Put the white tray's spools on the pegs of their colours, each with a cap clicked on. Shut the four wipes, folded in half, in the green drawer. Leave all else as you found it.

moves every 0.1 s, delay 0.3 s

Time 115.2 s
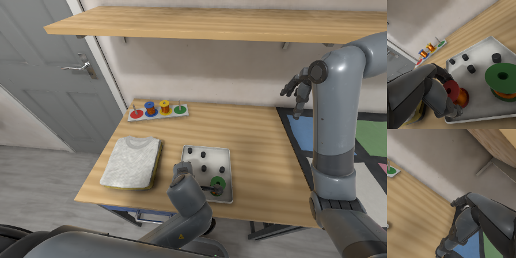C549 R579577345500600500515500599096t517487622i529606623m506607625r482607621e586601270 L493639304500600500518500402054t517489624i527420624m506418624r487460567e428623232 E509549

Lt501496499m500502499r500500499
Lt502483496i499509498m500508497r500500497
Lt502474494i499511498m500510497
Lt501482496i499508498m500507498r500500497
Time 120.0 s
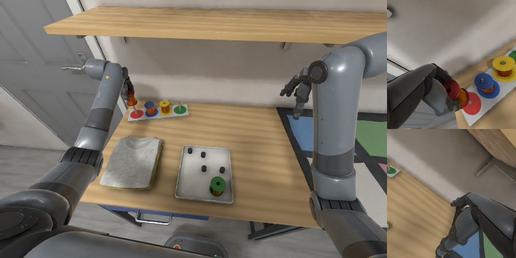C549 R579577345500600500515500599096t517487622i529606623m506607625r482607621e586601270 L414617408500600500501500400035t517480623i526428625m506429624r486458556e419595299 E509549

hold
hold
L501500500
L502502501
L502502501
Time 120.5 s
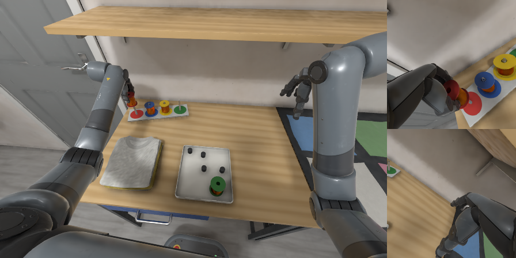C549 R579577345500600500515500599096t517487622i529606623m506607625r482607621e586601270 L414618408500600500500500400035t517480623i526428625m506429624r486458556e419595299 E509549

L501502500t501488498i499508498
L501502499
L500502499
L500502500
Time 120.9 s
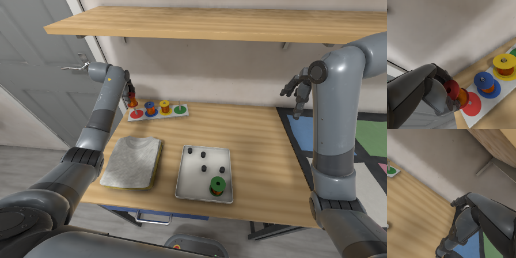C549 R579577345500600500515500599096t517487622i529606623m506607625r482607621e586601270 L414619408499600500500500400035t517480623i526428625m506429624r486458556e419595299 E509549

L500502500t501486498i499509498
L500502499
L500502499
L500502499
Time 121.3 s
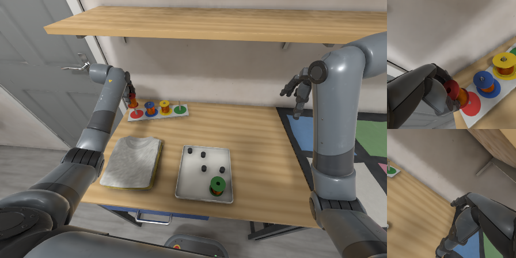C549 R579577345500600500515500599096t517487622i529606623m506607625r482607621e586601270 L414621408499600500500500400035t517480623i526428625m506429624r486458556e420595298 E509549

L500502499
L500502500
L501502500
L501502500t501488498
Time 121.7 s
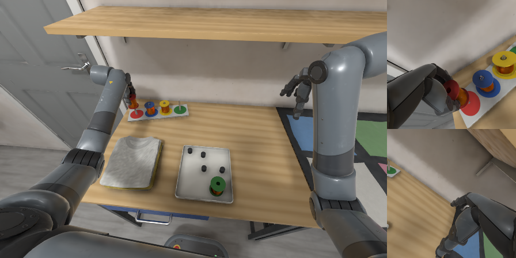C549 R579577345500600500515500599096t517487622i529606623m506607625r482607621e586601270 L414622408499600500500500400035t517480623i526428625m506429624r486458556e420596298 E509549

L500504499
L500505499
L500505500
L500504500
